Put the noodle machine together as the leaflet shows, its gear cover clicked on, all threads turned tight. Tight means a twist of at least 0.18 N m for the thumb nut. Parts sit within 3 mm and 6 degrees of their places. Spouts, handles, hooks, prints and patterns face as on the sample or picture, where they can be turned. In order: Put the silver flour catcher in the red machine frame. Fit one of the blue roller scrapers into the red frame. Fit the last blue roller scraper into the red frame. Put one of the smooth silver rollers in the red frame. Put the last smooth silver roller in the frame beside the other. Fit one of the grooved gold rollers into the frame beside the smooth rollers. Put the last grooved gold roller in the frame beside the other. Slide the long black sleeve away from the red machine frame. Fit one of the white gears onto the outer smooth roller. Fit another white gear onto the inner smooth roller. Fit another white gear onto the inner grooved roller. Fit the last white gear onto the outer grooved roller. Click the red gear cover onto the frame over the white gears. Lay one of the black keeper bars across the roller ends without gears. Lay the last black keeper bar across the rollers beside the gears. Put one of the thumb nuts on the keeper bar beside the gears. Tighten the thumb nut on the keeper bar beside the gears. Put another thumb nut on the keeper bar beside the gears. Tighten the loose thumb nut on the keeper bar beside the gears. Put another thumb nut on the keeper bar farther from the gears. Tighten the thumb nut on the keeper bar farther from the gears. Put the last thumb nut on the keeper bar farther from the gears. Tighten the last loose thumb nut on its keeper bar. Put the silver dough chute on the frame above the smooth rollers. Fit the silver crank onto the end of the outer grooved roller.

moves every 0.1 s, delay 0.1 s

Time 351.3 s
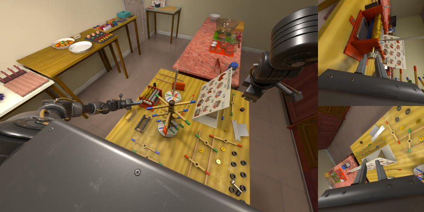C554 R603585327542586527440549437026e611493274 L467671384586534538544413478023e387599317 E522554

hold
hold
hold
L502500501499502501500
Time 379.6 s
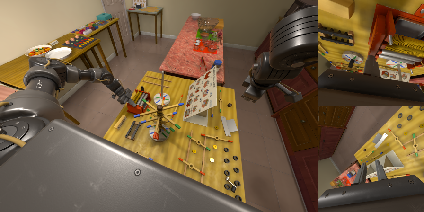C554 R603585327543586527440550437026e612493274 L458661370551584482533500594000e394563341 E522554

L496501500506500519500
L496500501506500518500
L496499501506500518500
L496500501506500517500e519490511
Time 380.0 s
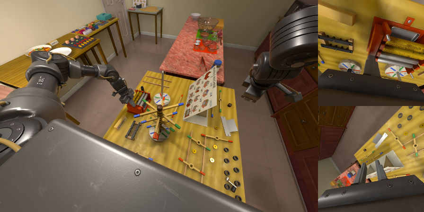C554 R603585327543586527440550437026e612493274 L457662370529595490533500594000e399559344 E522554

L496500501506500516500
L496501501505500513500
L498501501503500511500
L498505500502500508500
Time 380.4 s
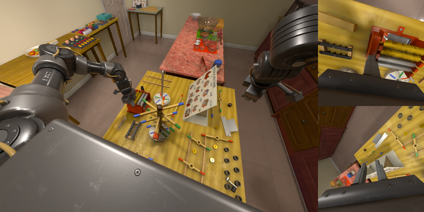C554 R603585327542586527440549437026e611493274 L455661371507600498533500594000e407556349 E522554

L499507500502500506500
L499506499
hold
hold
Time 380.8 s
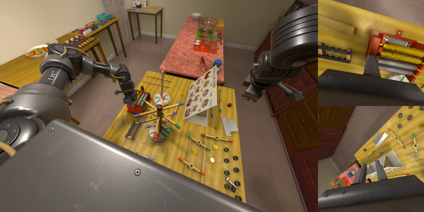C554 R603585327543586527440550437026e612493274 L455663371500600500533500594000e411557350 E522554

hold
L500501500
L500504500
L500506500
L500506500
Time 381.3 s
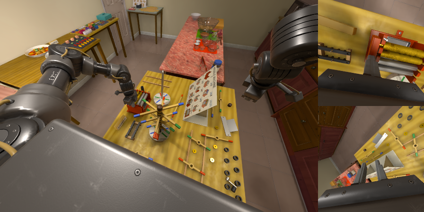C554 R603585327543586527440550437026e612493274 L454664371500600500533500594000e411557350 E522554

L500507499
L499510499
L499512500
L499513500
